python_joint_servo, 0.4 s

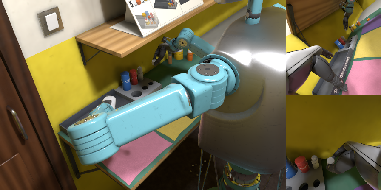R joints 27 12 -18 108 3 -78 73, 577 -164 127, 35 48 -81, 78 -63 -3, 11, tips 16 29 124, 16 65 125, 7 45 63. L joints 98 74 -125 117 15 -3 61, 459 244 117, 27 -26 -93, -68 63 -37, 96, tips 15 12 123, 21 -106 124, 4 -106 125. Torso joints 336. Base. Camera -217 738 813, 57 -57 -60, -75 -66 -9
right.servo_j([0.479, 0.215, -0.315, 1.878, 0.046, -1.367, 1.273])
right.gripper.move(0.011)
right.move_thumb(0.016, 0.029, 0.124)
right.move_index(0.016, 0.065, 0.125)
right.move_middle(0.007, 0.045, 0.063)
left.servo_j([1.710, 1.300, -2.181, 2.040, 0.266, -0.059, 1.058])
left.gripper.move(0.096)
left.move_thumb(0.015, 0.012, 0.123)
left.move_index(0.021, -0.106, 0.124)
left.move_middle(0.004, -0.106, 0.125)
torso.move(0.336)
base.move(0.000, 0.000, 0.000)

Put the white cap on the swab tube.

right.servo_j([0.656, 0.204, -0.500, 1.665, 0.037, -1.309, 1.433])
right.gripper.move(0.000)
right.move_thumb(0.017, 0.038, 0.122)
right.move_index(0.017, 0.056, 0.123)
left.servo_j([1.709, 1.300, -2.181, 2.040, 0.266, -0.058, 1.058])
